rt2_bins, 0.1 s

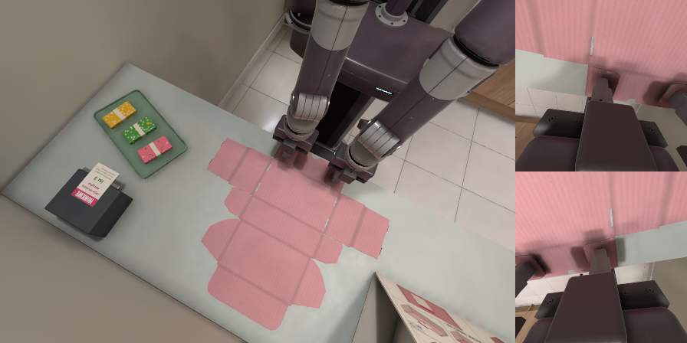R 366 -75 872, 0 0 -100, 0 -100 0, 0. L 365 76 872, 0 0 -100, 1 -100 0, 0. Base. Camera 687 -45 1488, -35 -12 -93, -47 88 7

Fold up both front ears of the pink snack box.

0 128 122 134 128 128 128 255 128 134 134 128 128 128 255 128 128 128
